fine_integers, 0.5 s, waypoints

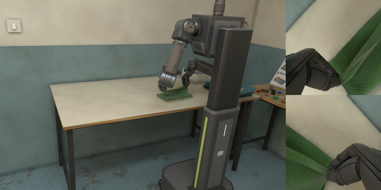R 365 -72 76, -24 0 -97, 97 0 -24, 0, tips 13 32 105, 17 46 106, 3 43 105, -11 38 102, -24 40 92. L 334 138 67, -24 0 -97, -97 0 24, 0, tips 11 -32 105, 14 -44 106, 3 -40 104, -11 -38 103, -23 -40 92. Base. Camera -1074 1058 658, 83 -43 -36, -44 -89 6
36514,-7236,7570,-20985,-20904,2540,0,1291,3234,10516,1739,4626,10559,319,4287,10502,-1063,3838,10229,-2352,3996,9192,33364,13782,6695,20868,-20943,-2592,0,1091,-3220,10500,1442,-4379,10570,287,-4039,10448,-1064,-3795,10260,-2282,-4008,9195,0,0,0

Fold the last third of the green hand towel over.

38737,-7388,3866,-20792,-20727,2927,0,1482,5582,9497,1661,3394,10066,332,3712,10220,-1065,3841,10232,-2320,4024,9181,35243,13745,3726,20650,-20742,-2883,0,1523,-5601,9492,1680,-2930,9962,368,-3596,10224,-1064,-3790,10261,-2346,-3936,9182,0,-4,-1
